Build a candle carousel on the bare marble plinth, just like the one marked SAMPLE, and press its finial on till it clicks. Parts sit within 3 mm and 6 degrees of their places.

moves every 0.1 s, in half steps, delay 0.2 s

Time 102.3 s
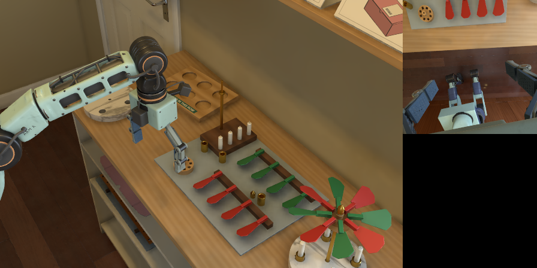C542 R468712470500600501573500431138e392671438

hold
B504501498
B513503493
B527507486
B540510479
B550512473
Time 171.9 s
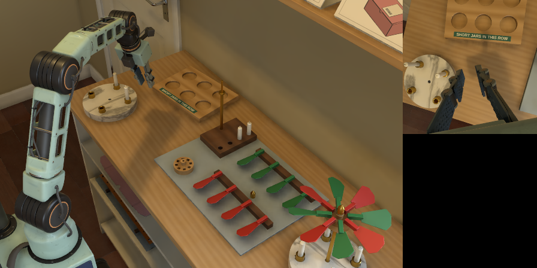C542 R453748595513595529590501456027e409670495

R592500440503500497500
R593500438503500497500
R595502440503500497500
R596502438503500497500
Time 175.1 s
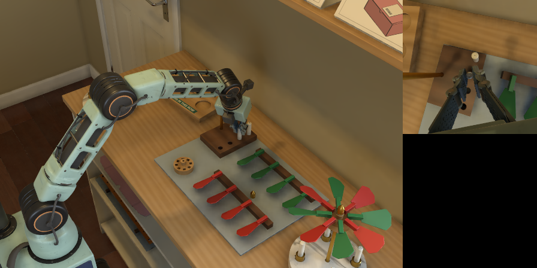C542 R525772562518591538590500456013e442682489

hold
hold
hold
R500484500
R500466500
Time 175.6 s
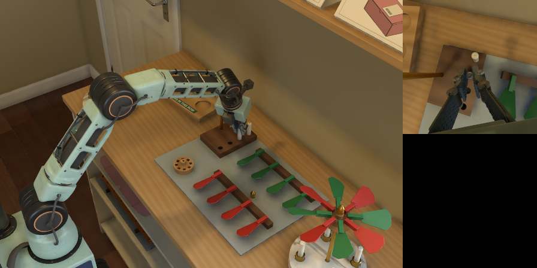C542 R525771562518591537590500456012e442682489

R496456499
R489456500
R466452499
R442448500500498500500
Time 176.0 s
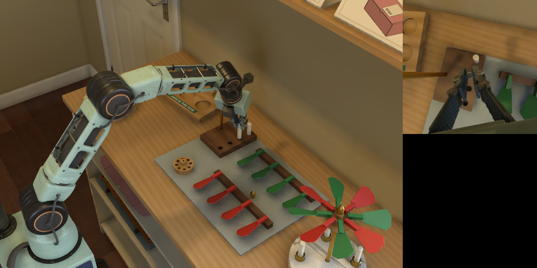C542 R524763562518591538590500456012e440680488

R422450503
R409460510499496501500
R403472518499496501500
R399480528
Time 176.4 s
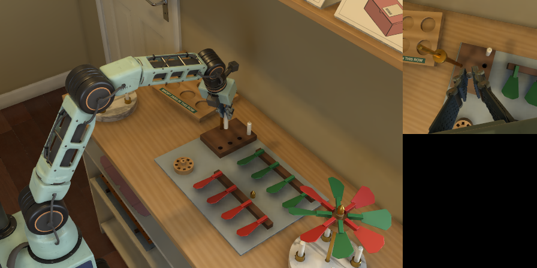C542 R506752564518591538591500458012e427672484

R400488535499496501500
R400492538
R400496540500496503500
R403498543501496501500
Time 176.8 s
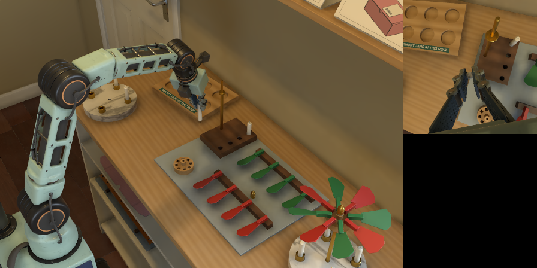C542 R484750571517591538591500460012e415667482

R403500546500496500500
R404500545500496500500
R404502548499494501500
R407502548
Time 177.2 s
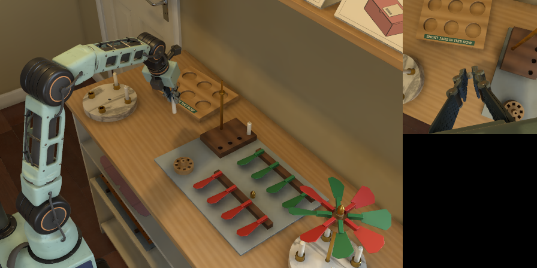C542 R465750579516591539593500462012e407665481

R406504552501496501500
R406506552501494501500
R408506552
R410506553500496500500
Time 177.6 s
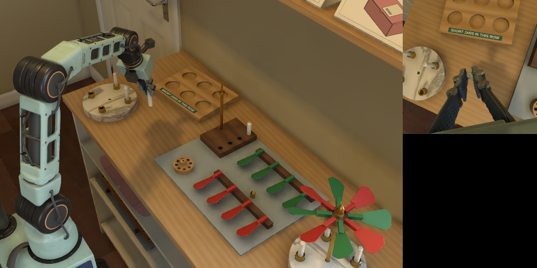C542 R442751592513591539594501466012e404665484

R408506555500496500500
R408506558501496501500
R410508556501496501500
R411510558501496499500
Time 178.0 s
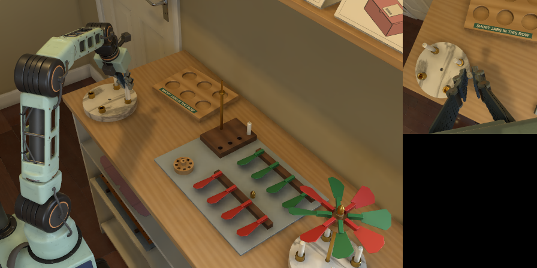C542 R424752602512591539595501468012e402667491

R413512556501496499500
R410516556501496501500
R413520553501496501500
R418524551
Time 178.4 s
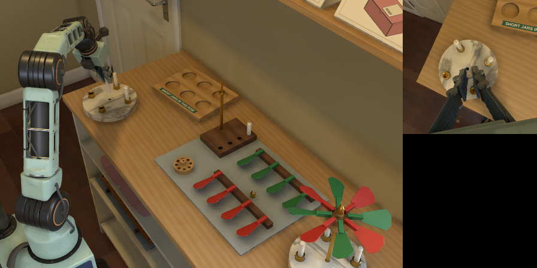C542 R405755614512591539596500470012e399671501

R440526536
R461524520501498501500
R481514510
hold
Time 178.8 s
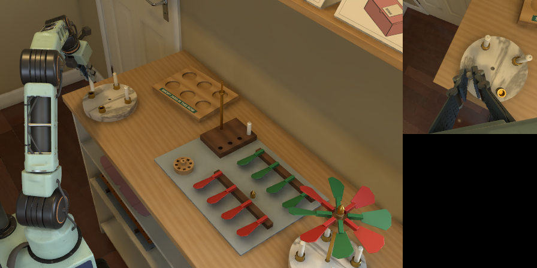C542 R391760622511591539596501472012e396675510

hold
hold
hold
R501504499
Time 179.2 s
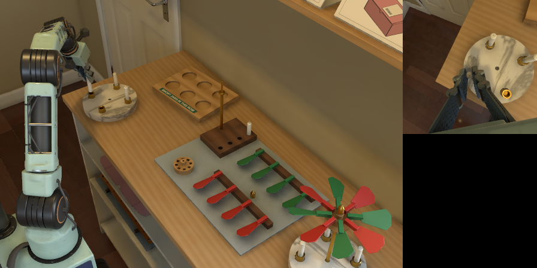C542 R390761623510591540596501472012e396675510

R501510499
R500512497
R500512497
R501510499
R500510500499500501500
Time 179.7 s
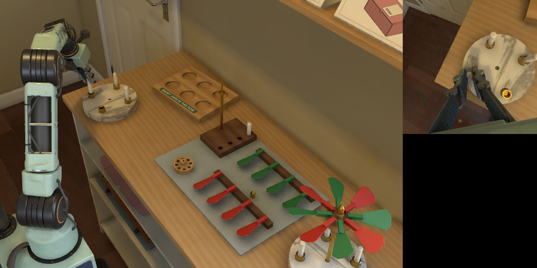C542 R390763622510591540596501472012e396675511

R500512500
R500512500
R500512500
R500512500
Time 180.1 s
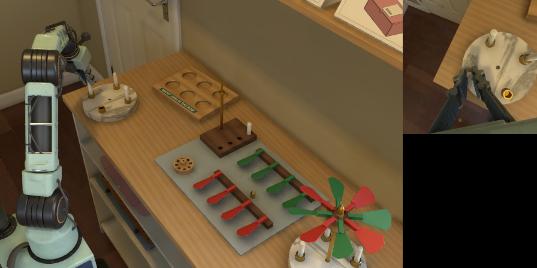C542 R390765622510592539596502472012e396676511

R500510500
R500506500
hold
hold
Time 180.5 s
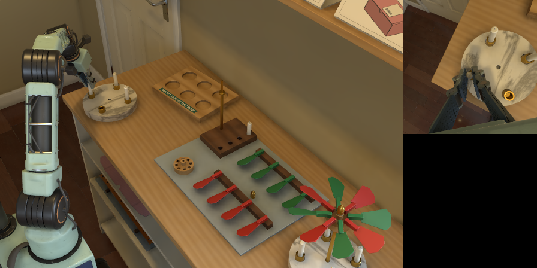C542 R390767622510591539596502472012e396676512

R500504500499500499515
hold
R500502500500500500500
R500498500
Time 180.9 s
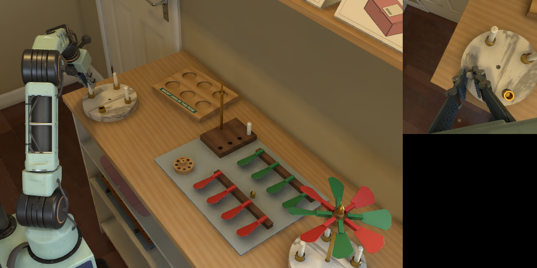C542 R390768622510592539596501472025e396677512

hold
hold
R500496500
R500482500
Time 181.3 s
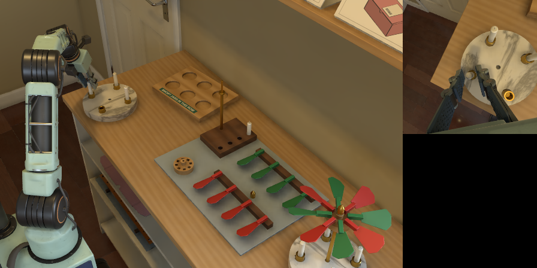C542 R390767622510592539596501472027e396676512

R500466500
R501454499
R509448495
R527442485500502500500
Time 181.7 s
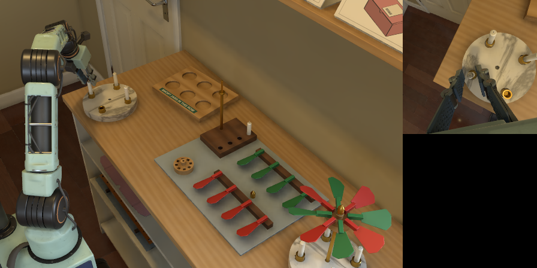C542 R390759622510592539596501472027e396675510

R547438471500504500500
R567446460500504500500
R580456453500506500500
R589466448
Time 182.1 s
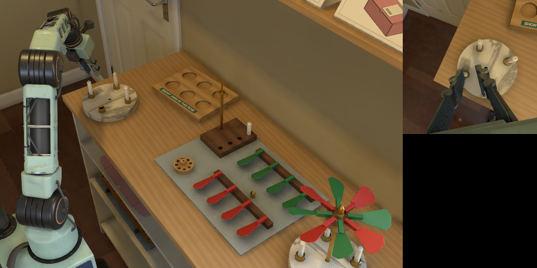C542 R400748616511591539595501470027e398671502

R592474445499506501500
R594478445497506500500
R594482448499506499500
R596486447499508499500
